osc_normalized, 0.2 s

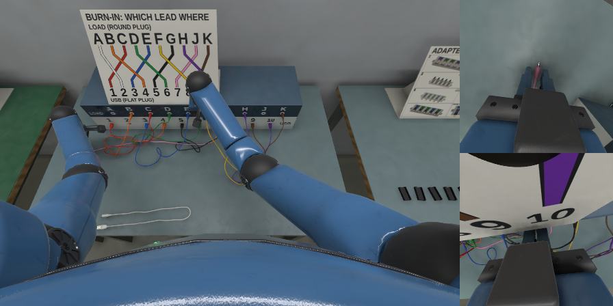R 623 92 124, 23 0 -97, 1 -100 0, 9. L 525 599 15, -4 22 -97, 98 18 0, 21. Base. Head 0 62. Camera 96 0 803, 47 0 -88, 0 -100 0

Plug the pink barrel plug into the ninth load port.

[0.000, 0.000, 0.000, 0.000, 0.000, 0.000, 0.56, -0.004, 0.005, -0.006, 0.000, 0.000, 0.000, 0.99, 0.000, 0.000, 0.000, 0.000, 0.000]
